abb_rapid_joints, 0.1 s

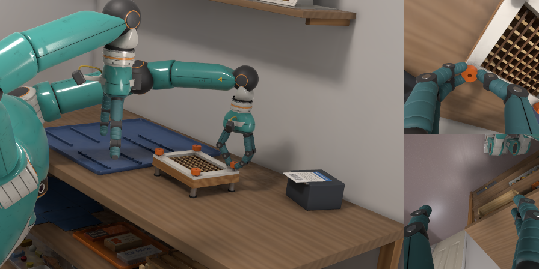R joints 67 143 2 108 -32 109 122, 292 -329 270, 0 0 -100, 0 100 0, 126, tips 0 -75 146, 12 74 147, -12 74 147. L joints 140 41 -97 43 -66 96 173, 674 135 86, 0 1 -100, -79 61 0, 14, tips 0 15 144, 12 -15 146, -12 -16 147. Torso joints 307. Base. Camera 177 -1576 637, 22 94 -26, 97 -20 11
T_ROB_R: MoveAbsJ [67.1,142.5,2.0,108.0,-31.5,108.5,121.9], vmax, fine, tool0;
T_ROB_R: g_MoveTo 126.1;
T_ROB_R: Set_thumb [0.0,-74.9,145.6];
T_ROB_R: Set_index [11.5,73.6,146.7];
T_ROB_R: Set_middle [-11.5,73.6,146.7];
T_ROB_L: MoveAbsJ [139.7,40.6,-96.8,42.6,-66.3,95.8,172.7], vmax, fine, tool0;
T_ROB_L: g_MoveTo 13.9;
T_ROB_L: Set_thumb [0.0,15.5,144.3];
T_ROB_L: Set_index [11.5,-14.7,145.8];
T_ROB_L: Set_middle [-11.5,-16.3,146.6];
Set_torso [306.7];
Set_base [0.0,0.0,0.0];

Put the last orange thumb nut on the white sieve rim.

T_ROB_R: MoveAbsJ [67.0,142.5,2.1,108.0,-31.5,108.5,121.9], vmax, fine, tool0;
T_ROB_L: MoveAbsJ [140.4,40.8,-99.8,43.0,-63.8,94.3,172.3], vmax, fine, tool0;
T_ROB_L: g_MoveTo 0.0;
T_ROB_L: Set_thumb [0.0,-13.0,128.3];
T_ROB_L: Set_index [11.5,7.8,135.3];
T_ROB_L: Set_middle [-11.5,11.1,133.2];
Set_base [-0.2,0.0,0.0];
